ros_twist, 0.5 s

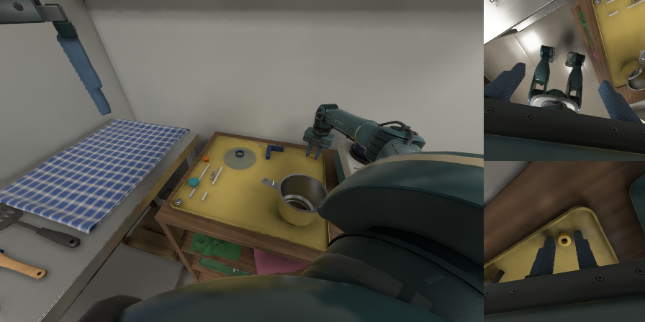R 415 -657 797, 0 1 -100, -95 -32 -1, 29. L 351 33 1225, 0 0 -100, 0 -100 0, 110. Base. Head -35 42. Camera 98 -48 1310, 61 -43 -67, -57 -82 0

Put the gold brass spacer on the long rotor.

right_twist: {linear: {x: 0.000, y: 0.000, z: 0.001}, angular: {x: 0.00, y: 0.00, z: 0.00}}
right_gripper: {position: 0.009}
left_twist: {linear: {x: 0.000, y: 0.000, z: 0.000}, angular: {x: 0.00, y: 0.00, z: 0.00}}
left_gripper: {position: 0.110}
cmd_vel: {linear: {x: 0.000, y: 0.000}, angular: {z: 0.000}}
head: {pan: 0.00, tilt: 0.00}
